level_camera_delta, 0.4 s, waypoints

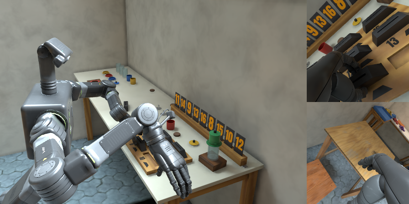R 57 559 677, 1 100 1, 72 0 -70, 96, tips 15 -12 123, 21 106 124, 4 106 125, -13 107 122, -28 104 102. L -81 808 1310, 1 100 0, -92 1 -39, 31, tips 16 -23 124, 24 -69 125, 6 -68 126, -10 -43 56, -22 -42 51. Base. Camera 850, 0 40 92, 100 1 0

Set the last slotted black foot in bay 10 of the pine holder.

R500500500t500500500m500500500r500500500 L500473509500500500518t499508500i500491500m500490500r500502506l501502504 B500500500
